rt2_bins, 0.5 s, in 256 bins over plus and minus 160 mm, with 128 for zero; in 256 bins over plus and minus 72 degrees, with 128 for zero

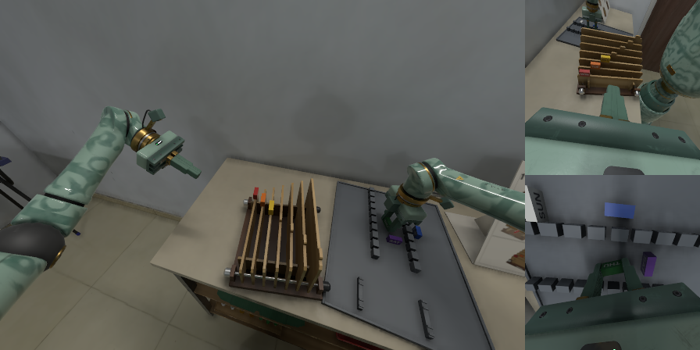R 513 -413 804, 0 0 -100, -100 7 0, 33. L 528 174 1009, -27 -82 -50, -95 31 1, 0. Base. Head 0 42. Camera 174 0 1321, 74 0 -67, 0 -100 0

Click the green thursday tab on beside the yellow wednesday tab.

0 123 163 185 124 130 127 201 128 128 128 128 128 128 255 128 128 128 128 128
